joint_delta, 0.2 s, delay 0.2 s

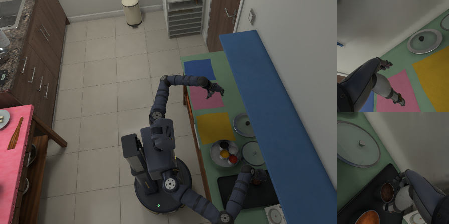R joints 105 52 -106 102 61 -68 47, 611 -280 847, 2 -26 -97, 100 9 0, 49, tips 15 3 125, 15 91 126, 6 43 74, -10 40 66, -22 39 59. L joints 83 69 -58 110 73 -86 37, 530 340 953, 0 0 -100, -100 0 0, 96, tips 15 12 123, 21 -106 124, 4 -106 125, -13 -107 122, -28 -104 102. Torso joints 518. Base. Camera 52 -527 2378, 7 50 -86, 97 -23 -6

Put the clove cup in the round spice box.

R493497481502484517519501t500500500i500500500m500500500r500500500l501500500 L499500500500499501500500
